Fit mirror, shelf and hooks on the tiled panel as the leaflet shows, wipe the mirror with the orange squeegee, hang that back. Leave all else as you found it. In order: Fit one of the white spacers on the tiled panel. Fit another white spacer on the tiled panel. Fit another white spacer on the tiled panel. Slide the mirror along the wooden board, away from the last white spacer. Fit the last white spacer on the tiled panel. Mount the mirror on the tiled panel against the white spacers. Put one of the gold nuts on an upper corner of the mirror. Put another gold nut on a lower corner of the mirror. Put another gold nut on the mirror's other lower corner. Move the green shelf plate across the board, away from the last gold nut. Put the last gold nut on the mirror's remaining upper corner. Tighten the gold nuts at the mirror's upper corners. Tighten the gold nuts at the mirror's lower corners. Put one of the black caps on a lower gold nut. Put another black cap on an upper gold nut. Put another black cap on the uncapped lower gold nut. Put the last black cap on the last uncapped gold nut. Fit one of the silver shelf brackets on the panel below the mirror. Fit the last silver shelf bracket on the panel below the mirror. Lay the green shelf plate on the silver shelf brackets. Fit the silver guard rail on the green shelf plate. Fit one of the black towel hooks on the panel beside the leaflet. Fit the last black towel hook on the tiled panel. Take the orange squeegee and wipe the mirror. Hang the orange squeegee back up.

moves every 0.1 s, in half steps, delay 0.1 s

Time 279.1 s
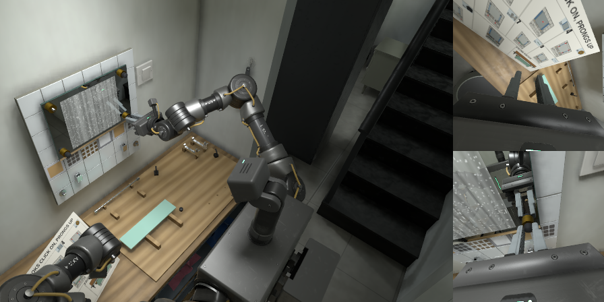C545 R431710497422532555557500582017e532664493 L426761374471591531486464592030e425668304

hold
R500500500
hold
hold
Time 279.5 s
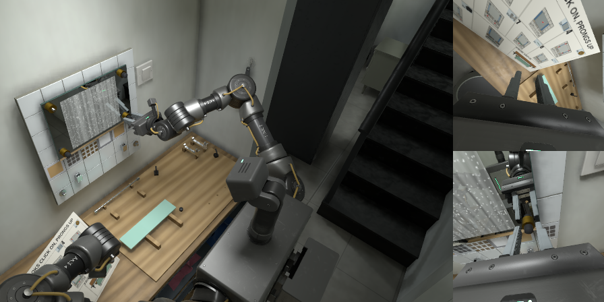C545 R430711498422531554557500582030e532665493 L425761374471591531486464592030e425668304

hold
hold
hold
hold
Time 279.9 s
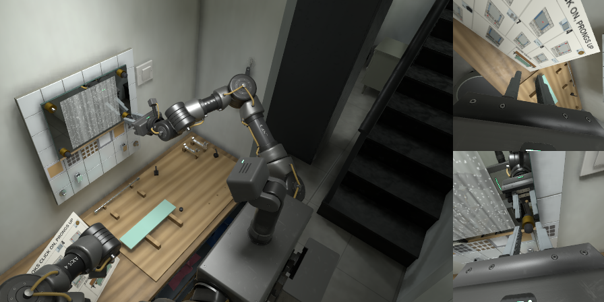C545 R430710497422531554557500582030e532665493 L425761374471591531486464592030e425668304

hold
R518500488
R534502476e506480489
R551510467500500498500
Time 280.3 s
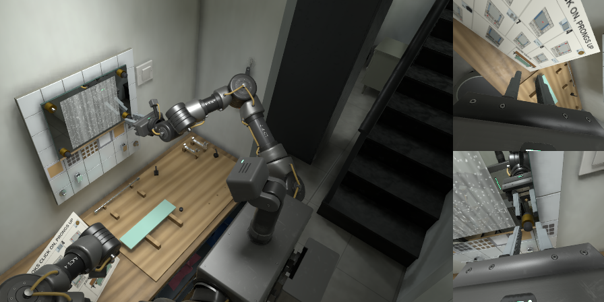C545 R432711496422531554557500582030e532664493 L425761374471591531486464592030e425668304

R560526462499498494500
R561558466494496483500
R554588475491494475500
R551606483488494472500e498522516
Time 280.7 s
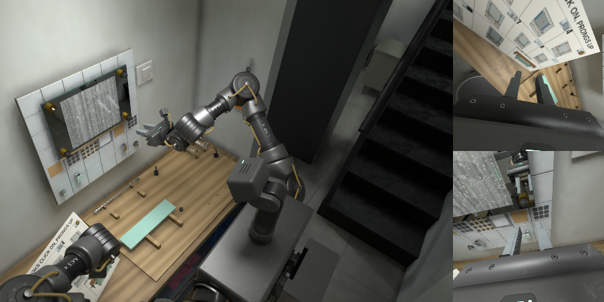C545 R444719489423538552555498583030e533661492 L426761374471591531486464592030e425668304

R548608486488494472505e499528520
R551606483488492472500e501534522
R551604481488490472500e501540524
R553604481488490472496
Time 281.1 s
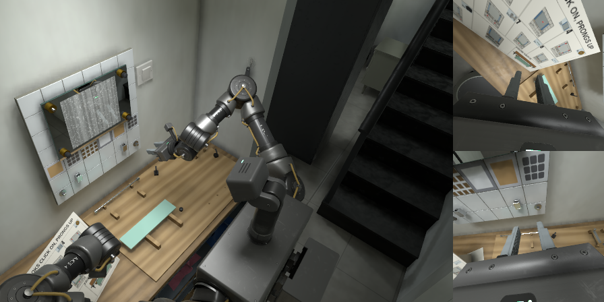C545 R454740485430556544550495586035e533667495 L425761374471591531486464592030e425668304

R553604481488490472497
R551604483488490472500
R551602483487490474500
R551602481487488474500
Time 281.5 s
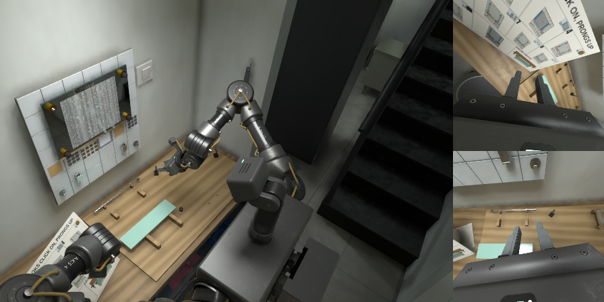C545 R465762482440572534543493590032e533677501 L425761374471591531486464592030e425668304

R553602479487488474500e507558525
R553602481487488474500
R553602481487488474500
R551600481485488476500
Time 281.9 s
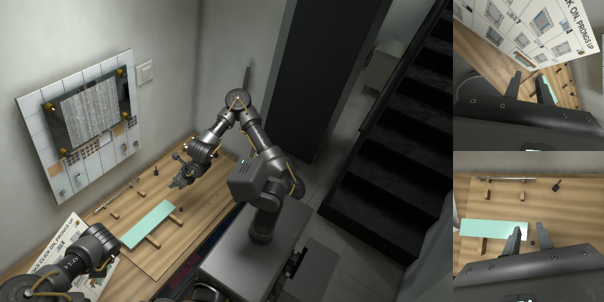C545 R475783478452585523534494594032e534689507 L426761374471591531486464592030e425668304

R551598481485488476500
R549588482487490478500e508558513
R540574485490490483500e507548509
R530554488492494487500e507536507
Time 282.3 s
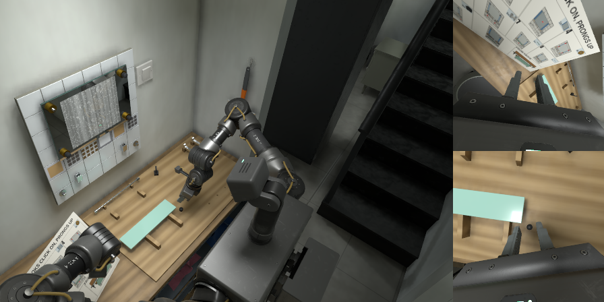C545 R485802474465593511526498597032e537703511 L426761374471591531486464592030e425668304

R521538493493496491500e507524505
R510518497497498495500e504512503
R506508499e502508502
hold
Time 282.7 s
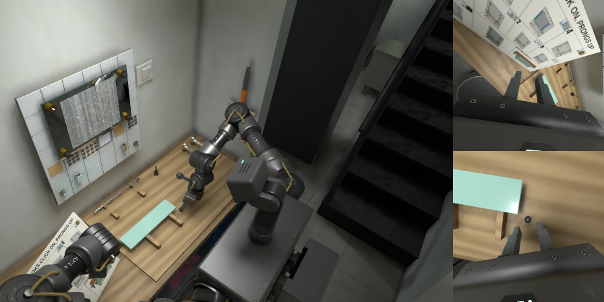C545 R489809473470595507523500597032e538709512 L425761374471591531486464592030e425668304

hold
hold
hold
hold
R492522501
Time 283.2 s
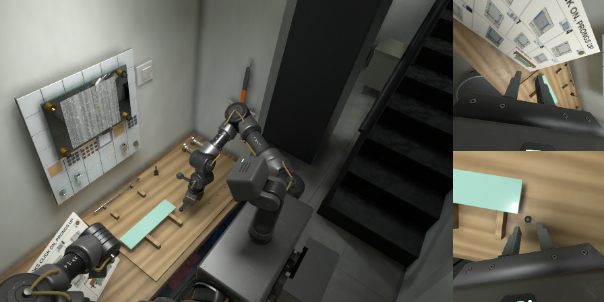C545 R489809473470595507523500597032e538709512 L425761374471591531486464592030e424668304

R484544502
R481558503
R481554505
R490534503500498500500
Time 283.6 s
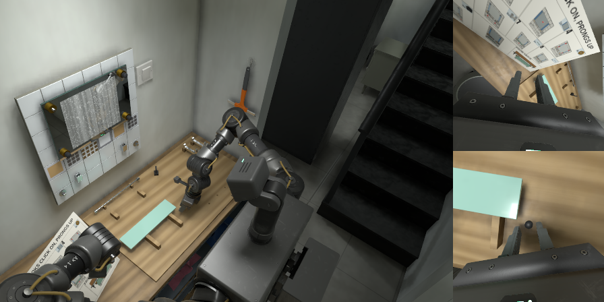C545 R486818473470595507523500597032e536715511 L425761374471591531486464592030e424668304

R496512499
R500500500500500500500
R500498500500500500477
hold
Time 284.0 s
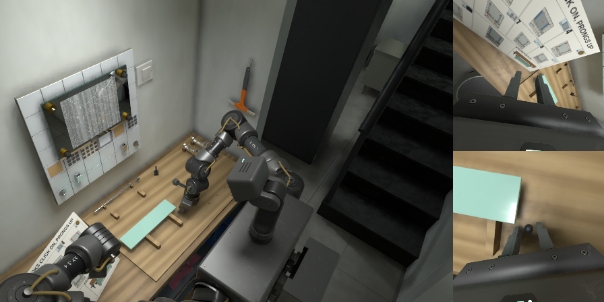C545 R485821473470595507523500597032e536719511 L426761374471591531486464592030e424668304

R500500500
hold
hold
hold
hold
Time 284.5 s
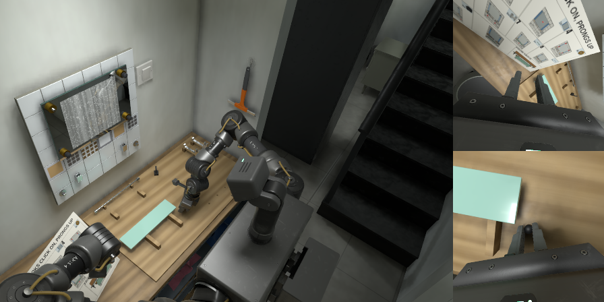C545 R485821473470595507522500597017e536719511 L425761374471591531486464592030e424668304

hold
R508472499
R517442496e505448505
R519410491502500502500
R514394486504498503500
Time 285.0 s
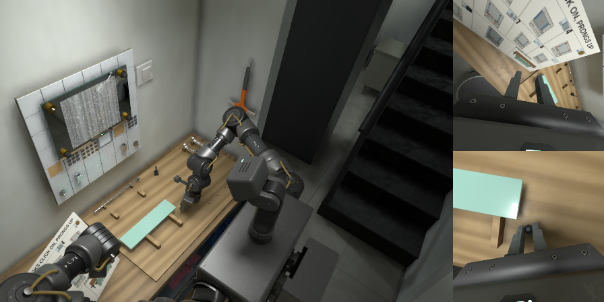C545 R487813473469595507522500597017e537714511 L425762374471591531486464592030e424668304

R484390482509492511500
R457394478513484520500
R437398475519482525500
R431396474521482525500e459424460
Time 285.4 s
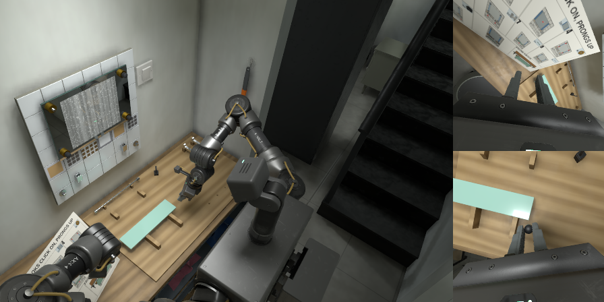C545 R483791469459591511515495599017e536699510 L426761374471591531486464592030e425668304

R429396472521482525500e460422454
R431396472521484527500e466424453
R433398473522484527500
R433398475523484525500
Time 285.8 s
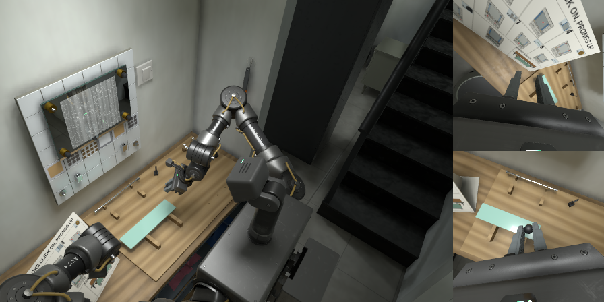C545 R468770464442580518505482598017e528683501 L425761374471591531486464592030e425668304

R431398474523486523500
R433398475525486524500
R433396473525488526500e482438443
R433394473527488526500
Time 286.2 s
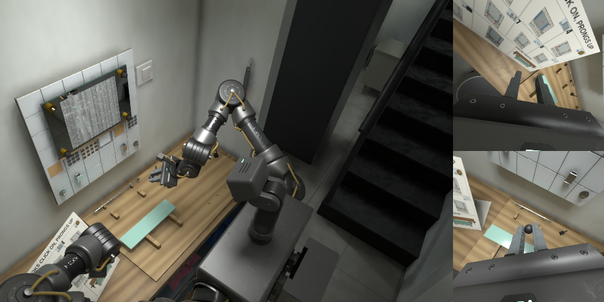C545 R454749458428565523499466594017e523670491 L425761374471591531486464592030e425668304

R433394473527488524500
R435396473527490524500
R435396473527492524500
R435396473529492524500e491462446
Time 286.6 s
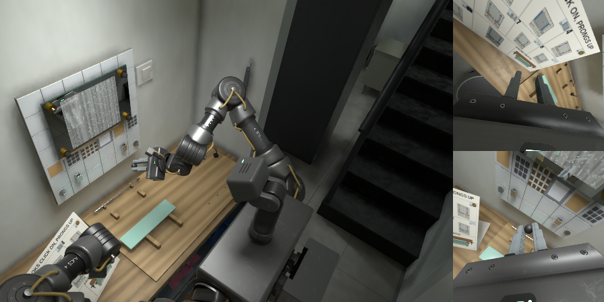C545 R441727453416547528500449586017e521660480 L425761374471591531486464592030e425668304

R435394473529492522500e493466449
R435392471529494522500e492472453
R437394471529494524500e490476456
R439396473529496524500
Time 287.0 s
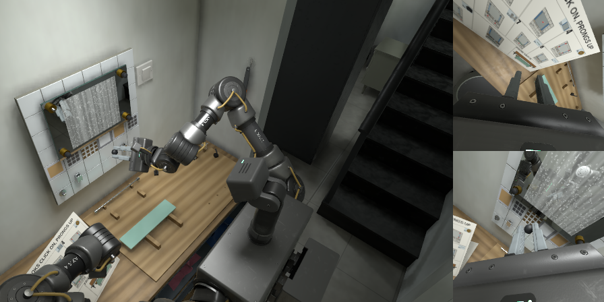C545 R427705447409527531505432574017e519653470 L425761374471591531486464592030e425668304

R437394473531498522500
R437392473531498522500
R437394471531498522500
R441398472529500522500e490486452
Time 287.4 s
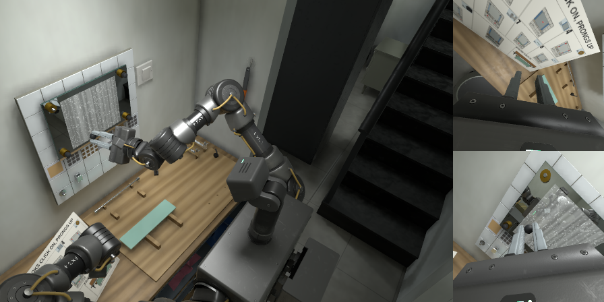C545 R414684442406506533516420557017e516649461 L425761374471591531486464592030e425668304

R449408475526500520500e493486451
R458426480520500517500
R473448488514500512500
R485470494509500507500
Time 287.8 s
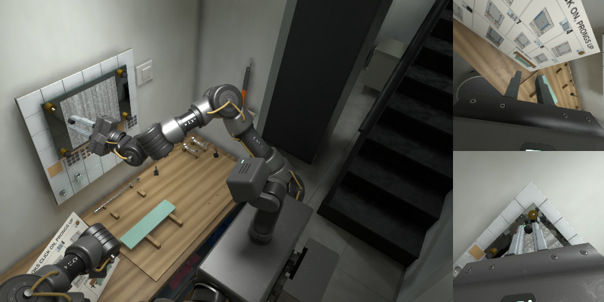C545 R404666437407488533526414543017e514647451 L425761374471591531486464592030e425668304

R494486497
R498498500
R500500500
hold
hold
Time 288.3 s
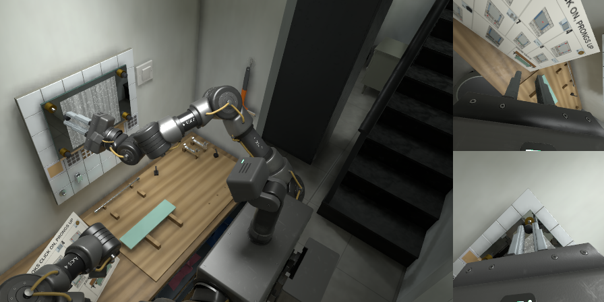C545 R402664436407485533528413541017e514647449 L425761374471591531486464592030e425668304

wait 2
R487498506
R472496512500500502500
R466496513
R470496512
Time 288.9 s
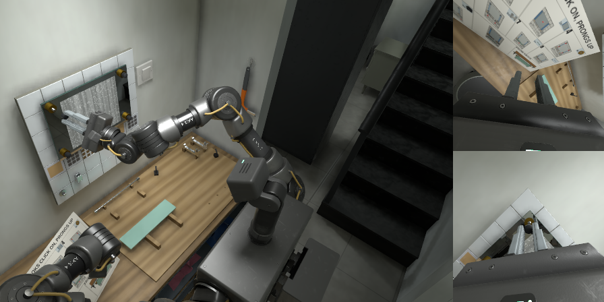C545 R400663437407485533529413541017e513647449 L426761374471591531486464592030e425668304

R478496511
R484498510
R491500507
R493500505
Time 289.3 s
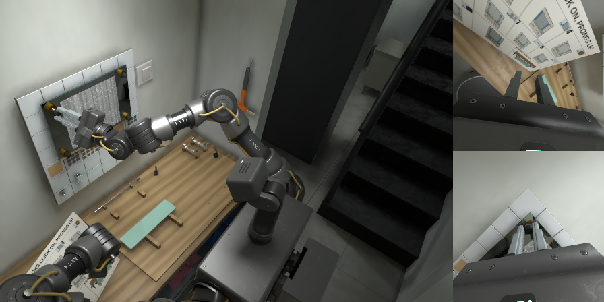C545 R394663440407485533529413541017e511649449 L425761374471591531486464592030e425668304

R493500505
R493500505
R491500505
R491500507
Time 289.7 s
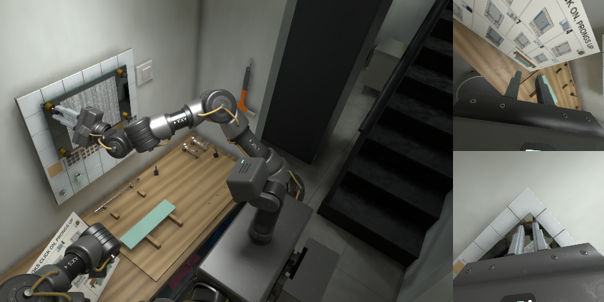C545 R393663441407485533529413541017e510650449 L425761374471591531486464592030e425668304

R488500511
R486500510
R486500510
R486500510
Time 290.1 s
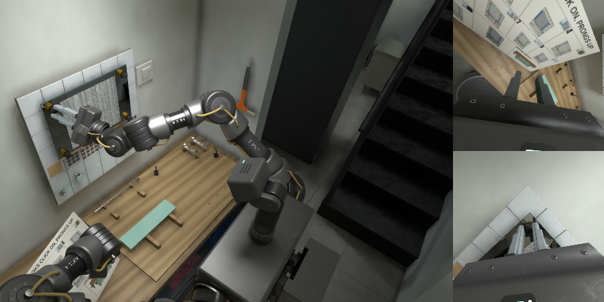C545 R392663442407485533529413541017e510651449 L426761374471591531486464592030e425668304

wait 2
R491500509
R491500507
R493500505
R495500503500502500514
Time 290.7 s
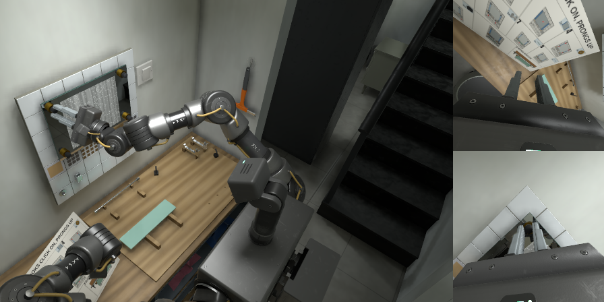C545 R392663442407485533529413541017e510651449 L426761374471591531486464592030e425668304

R495500503500502500513
hold
hold
hold
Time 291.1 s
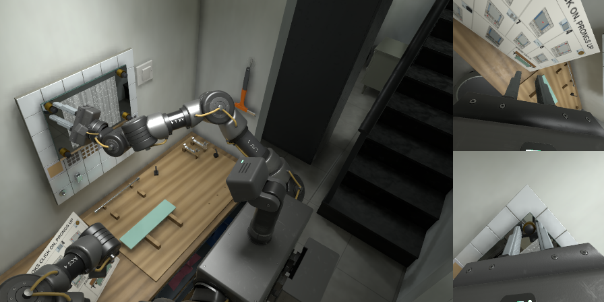C545 R390663442407485534529413541030e509651449 L425761374471591531486464592030e425668304

hold
hold
hold
hold
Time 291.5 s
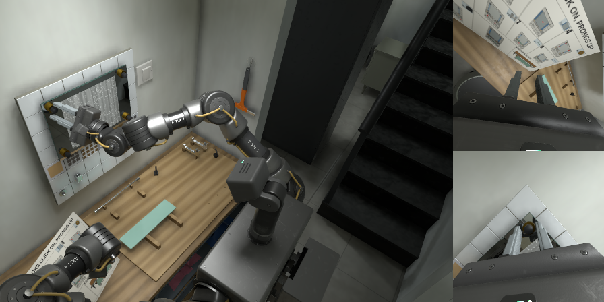C545 R391663442407485534529413541030e509651449 L426761374471591531486464592030e425668304

hold
hold
R518498488
R535502479
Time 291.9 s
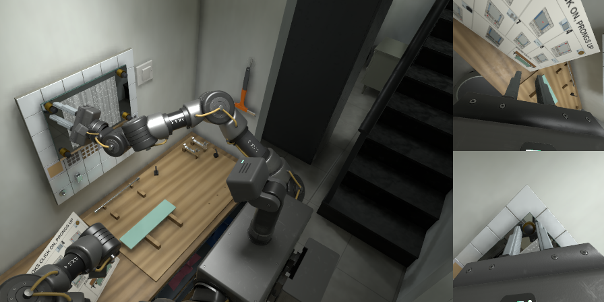C545 R391663442407485534529413541030e509651449 L425761374471591531486464592030e425668304

R558512478496500499500
R568526489492500499504e522486519
R570544522486502496500
R562564551480502495500
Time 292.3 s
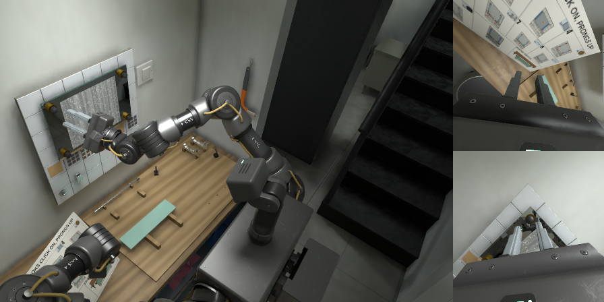C545 R403666438407486534528415544031e513648451 L425761374471591531486464592030e425668304

R557576570476502495497
R554580574476504495500
R556578574476504495500e521522566
R557578570478504495500
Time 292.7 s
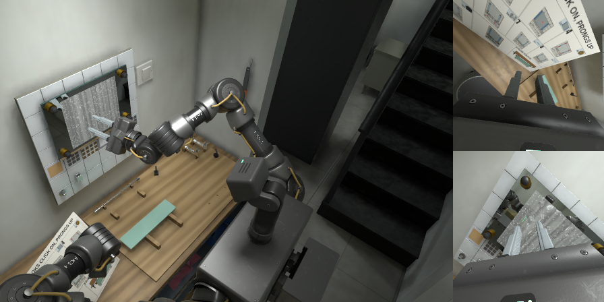C545 R415681452407495537527421556032e517651465 L425761374471591531486464592030e425668304

R559578571478504495500
R555578570476506495500
R554578574476506495500
R553578572478506495503e535534567
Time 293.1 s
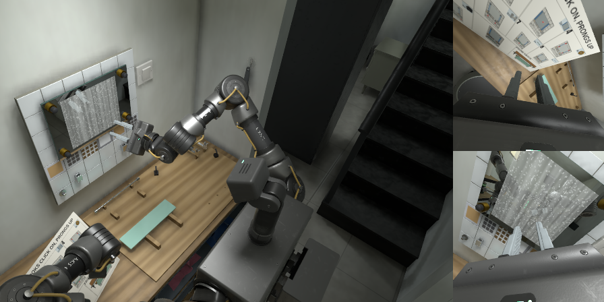C545 R426697466408504540526431567032e522657478 L426761374471591531486464592030e425668304

R553580572478506495500e543538570
R553578570478506495500
R553578570478506495500
R553576572478508495500
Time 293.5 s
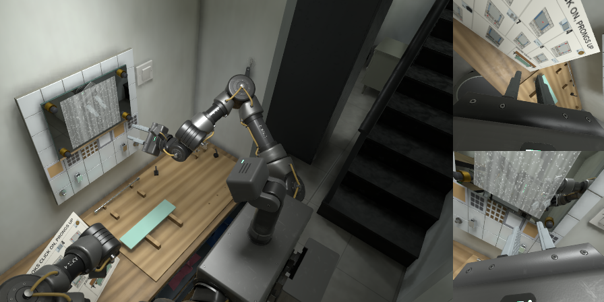C545 R437713480410513542527441576035e531665493 L425761374471591531486464592030e425668304

R553578572478508495500
R551578572478506495505e589578575
R551578572478506497500
R551576570480508497500
